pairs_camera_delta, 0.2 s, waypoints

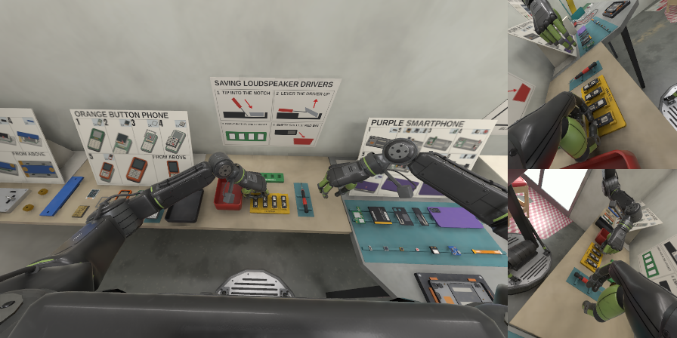R 264 84 575, 0 61 80, -100 -3 2, 24, tips 15 27 125, 24 66 125, 6 66 126, -10 40 66, -21 39 60. L 8 111 662, 0 61 79, -100 8 -6, 0, tips 18 -36 106, 19 -57 108, 6 -43 66, -10 -40 59, -21 -40 53. Base. Camera 604, 0 -62 -79

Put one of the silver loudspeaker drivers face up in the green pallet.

R: position x=+0 y=+0 z=+0 rotation rx=+0.0 ry=+0.1 rz=+0.0 thumb thumb_x=+0 thumb_y=+0 thumb_z=+0 index index_x=+0 index_y=+0 index_z=+0 middle middle_x=+0 middle_y=+0 middle_z=+0 little little_x=+0 little_y=+0 little_z=+0 | L: position x=+1 y=-1 z=-2 rotation rx=-0.1 ry=+1.8 rz=+1.8 thumb thumb_x=+0 thumb_y=-3 thumb_z=-2 index index_x=+0 index_y=+4 index_z=-2 middle middle_x=+0 middle_y=+0 middle_z=-1 ring ring_x=+0 ring_y=+0 ring_z=+0 little little_x=+0 little_y=-1 little_z=-1 | base forward=+0 left=+0 turn_left=+0.0
